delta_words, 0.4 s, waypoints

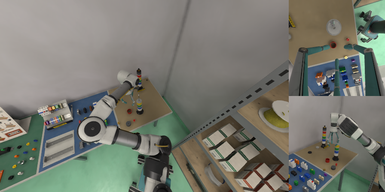R -126 726 475, 1 100 -3, -34 -3 -94, 58, tips 0 -35 199, 31 18 199, -31 18 199. Base. Head -74 53. Camera 949, 0 80 60, 100 0 0

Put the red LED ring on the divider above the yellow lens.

R left 1 down 127 near 80 tipnear 5 cw 17 tipright 3 open 1t500500500i500500500m500500500 B500500500
